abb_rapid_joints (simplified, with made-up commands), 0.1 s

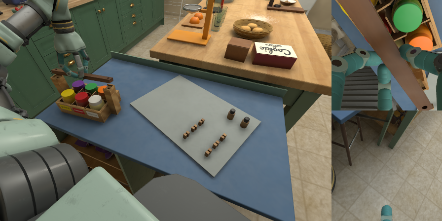R joints 131 26 100 126 24 129 54, 289 -435 199, 64 52 -57, 54 -83 -15, 142, tips 0 -82 147, 71 41 147, -71 41 147. L joints 145 90 -126 84 -155 156 -52, 302 626 172, -12 -8 -99, 93 34 -14, 19, tips 0 26 147, 11 -9 143, -9 -9 144. Torso joints 285. Base. Head 38 46. Camera 87 51 521, 55 42 -72, 61 -79 0
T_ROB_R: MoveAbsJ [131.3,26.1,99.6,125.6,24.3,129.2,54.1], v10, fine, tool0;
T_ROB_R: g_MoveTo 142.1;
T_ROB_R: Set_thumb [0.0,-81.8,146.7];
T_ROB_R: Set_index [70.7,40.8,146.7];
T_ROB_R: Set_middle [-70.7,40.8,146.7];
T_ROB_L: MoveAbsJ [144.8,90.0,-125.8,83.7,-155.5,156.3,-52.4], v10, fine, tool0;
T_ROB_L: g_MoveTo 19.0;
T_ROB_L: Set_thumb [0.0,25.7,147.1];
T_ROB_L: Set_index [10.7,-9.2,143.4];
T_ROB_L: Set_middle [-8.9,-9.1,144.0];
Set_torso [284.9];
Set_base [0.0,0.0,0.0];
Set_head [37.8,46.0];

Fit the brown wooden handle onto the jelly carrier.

T_ROB_R: Set_middle [-70.7,40.8,146.8];
T_ROB_L: MoveAbsJ [144.4,91.3,-125.5,83.7,-158.1,157.1,-54.3], v150, fine, tool0;
T_ROB_L: g_MoveTo 4.3;
T_ROB_L: Set_thumb [0.0,13.0,142.5];
T_ROB_L: Set_index [6.7,-4.3,140.4];
T_ROB_L: Set_middle [-2.9,-2.1,140.0];
Set_base [0.0,0.1,0.0];
